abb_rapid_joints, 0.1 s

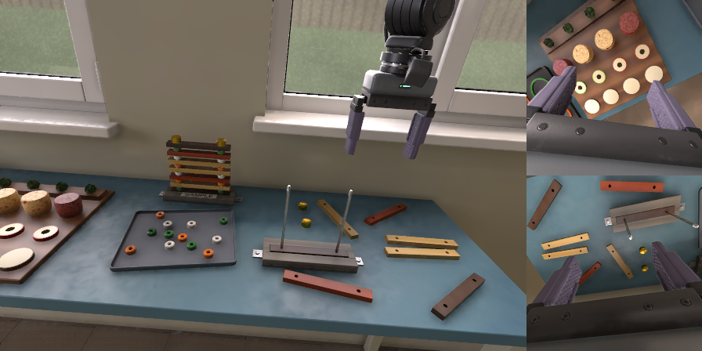R joints 58 70 -82 103 -71 -15 119, 392 -413 272, 0 0 -100, 0 100 0, 94. L joints 45 74 -80 120 -45 -34 -103, 384 328 262, 32 -6 -94, -64 -75 -17, 94. Torso joints 634. Base. Camera -62 -215 429, 89 0 -45, 4 -100 6
T_ROB_R: MoveAbsJ [58.2,70.2,-81.6,102.5,-70.7,-14.7,119.0], vmax, fine, tool0;
T_ROB_R: g_MoveTo 94.0;
T_ROB_L: MoveAbsJ [44.9,73.9,-79.6,120.1,-45.3,-34.1,-102.8], vmax, fine, tool0;
T_ROB_L: g_MoveTo 94.0;
Set_torso [634.2];
Set_base [0.0,0.0,0.0];

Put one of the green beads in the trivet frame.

T_ROB_R: MoveAbsJ [58.2,70.2,-81.6,102.5,-70.7,-14.8,119.0], vmax, fine, tool0;
T_ROB_L: MoveAbsJ [50.5,80.1,-86.9,122.8,-41.0,-21.7,-114.6], vmax, fine, tool0;
